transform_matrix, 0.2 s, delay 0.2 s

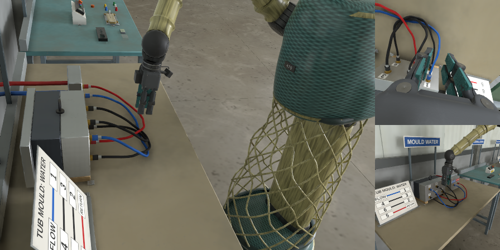R 804 -40 271, 10 -2 -100, 21 98 0, 32. Camera 1252 961 925, -45 -71 -54, -88 46 12
matrix: -0.974 0.205 0.095 0.804 0.204 0.979 -0.019 -0.040 -0.097 0.001 -0.995 0.271; gripper: 0.032

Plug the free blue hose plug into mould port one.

done
